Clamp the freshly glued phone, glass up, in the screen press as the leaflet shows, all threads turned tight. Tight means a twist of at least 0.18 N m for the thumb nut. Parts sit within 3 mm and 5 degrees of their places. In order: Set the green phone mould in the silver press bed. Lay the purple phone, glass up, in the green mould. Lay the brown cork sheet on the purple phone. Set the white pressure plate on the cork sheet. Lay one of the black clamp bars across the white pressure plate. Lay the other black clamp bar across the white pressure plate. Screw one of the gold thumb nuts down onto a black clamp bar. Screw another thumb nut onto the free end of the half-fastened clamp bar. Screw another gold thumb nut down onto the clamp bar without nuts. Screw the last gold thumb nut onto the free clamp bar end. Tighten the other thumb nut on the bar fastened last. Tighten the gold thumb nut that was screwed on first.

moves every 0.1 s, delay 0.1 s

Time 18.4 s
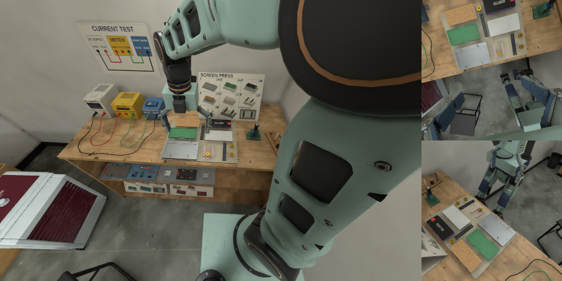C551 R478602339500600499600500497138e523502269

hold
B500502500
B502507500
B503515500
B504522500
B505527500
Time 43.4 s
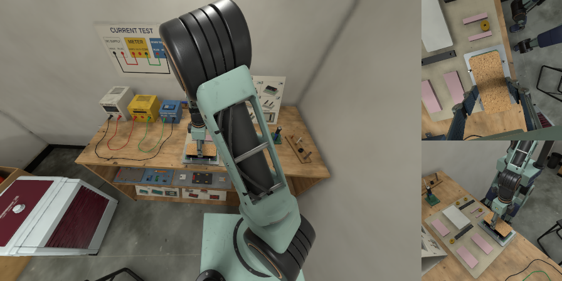C551 R486655357500600500495500400074e498521298

R500515500
R500509500
R500505500
R500502500
hold
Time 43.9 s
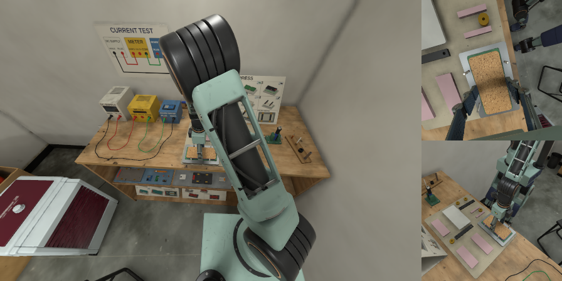C551 R486663357500600500495500400074e496524302

hold
R500500500500500500510
R500500500500500500509
hold
hold
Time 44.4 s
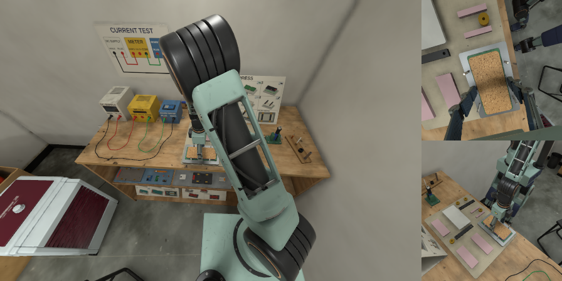C551 R486663357500600500495500400083e496524302

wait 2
R501491500
R504481502500500500507
R516477507
R529479514
R540486519
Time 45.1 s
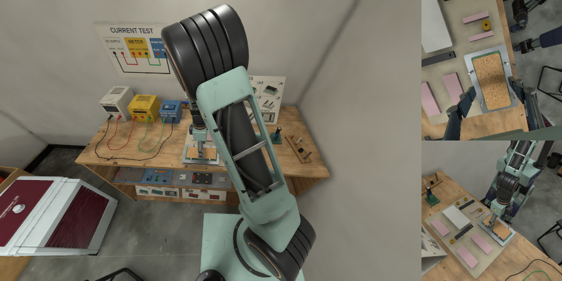C551 R489656358500600500495500400090e499521300

R545494522
R546498522
R546500522
R546500522
R548500523
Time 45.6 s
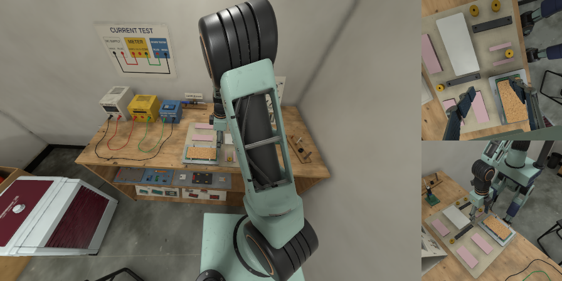C551 R512652370500600500495500400090e509521306

R547502523
R545505522
R540511519
R531515514
R518516509
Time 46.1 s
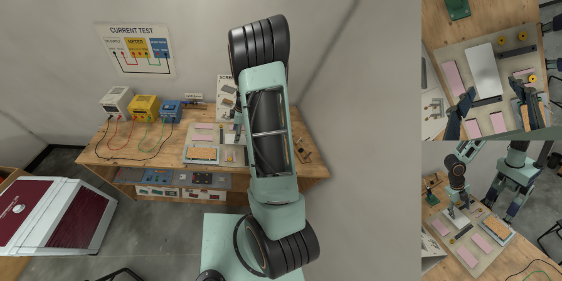C551 R537655382500600499495499400090e520527317

R508514504
R502508501
hold
R500500500
hold
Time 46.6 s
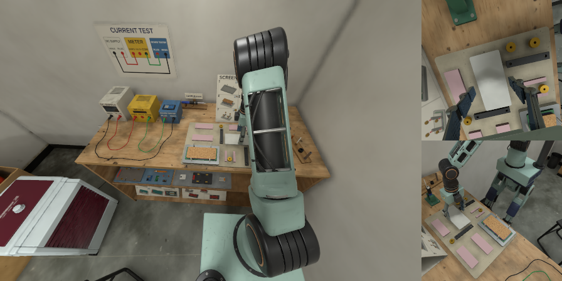C551 R542660384500600500495500400090e523531322

hold
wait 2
R500508500
R500516500
R500516500
R500510500
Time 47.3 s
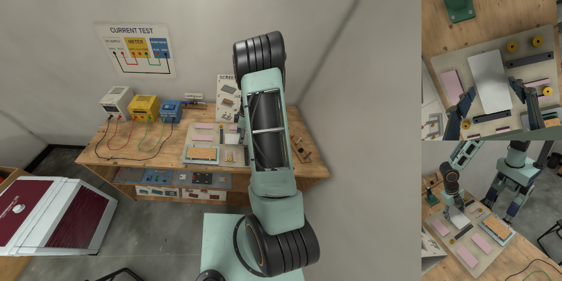C551 R542665384500600500495500400090e523533323

hold
R499502500
hold
R500500500500501500482
hold
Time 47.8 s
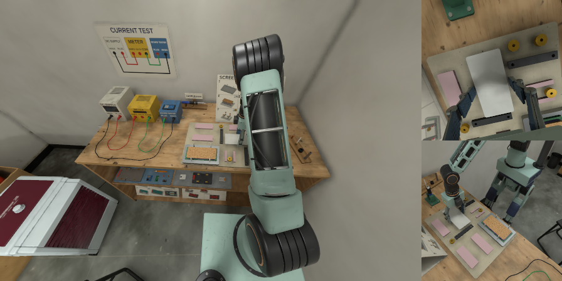C551 R542667384500600500495500400090e523534324

hold
hold
hold
hold
hold
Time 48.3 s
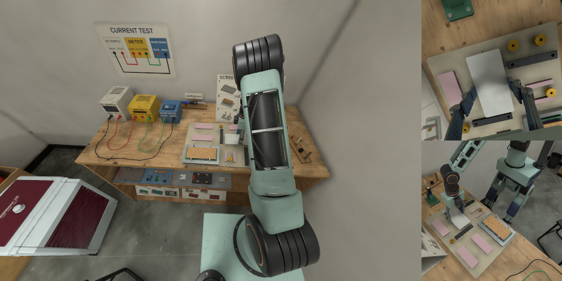C551 R542666384500600500494500400081e523534324

hold
R499490500
R497480498
R487472493
R476470488
R465476484
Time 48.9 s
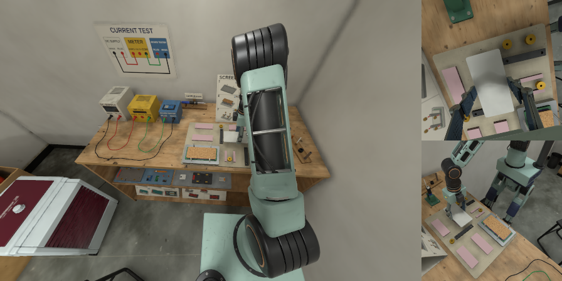C551 R538658382500600500494500400081e521530320

R458484481
R454491479
R454495478
R455498478
R453499477
